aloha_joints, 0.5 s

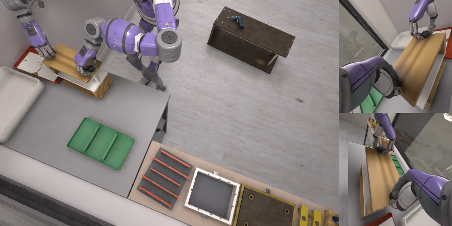R joints 112 42 -84 93 96 -58 -16, 551 -74 986, 0 -1 -100, 43 90 -1, 24, tips 15 29 124, 21 68 125, 4 68 125, -13 65 121. L joints 117 57 -90 127 58 -71 63, 485 140 987, -1 0 -100, -98 22 1, 23, tips 16 -28 124, 21 -65 125, 4 -67 125, -13 -62 121. Torso joints 421. Base. Camera 621 741 1721, -28 -22 -94, -67 74 3
[2.035, 0.991, -1.570, 2.213, 1.010, -1.244, 1.093, 0.24, 0.016, -0.028, 0.124, 0.021, -0.065, 0.125, 0.004, -0.067, 0.125, -0.013, -0.062, 0.121, 1.962, 0.727, -1.462, 1.627, 1.676, -1.018, -0.276, 0.25, 0.015, 0.029, 0.124, 0.021, 0.068, 0.125, 0.004, 0.068, 0.125, -0.013, 0.065, 0.121, 0.421, 0.000, 0.000, 0.000]

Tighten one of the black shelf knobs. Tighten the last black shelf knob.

[1.986, 1.038, -1.508, 1.908, 1.763, -0.982, -0.343, 0.07, 0.017, -0.046, 0.119, 0.020, -0.052, 0.121, 0.004, -0.060, 0.123, -0.013, -0.060, 0.121, 2.039, 0.678, -1.571, 1.899, 1.001, -1.255, 1.109, 0.09, 0.017, 0.045, 0.118, 0.021, 0.056, 0.122, 0.004, 0.062, 0.123, -0.013, 0.063, 0.121, 0.421, 0.000, 0.000, 0.000]
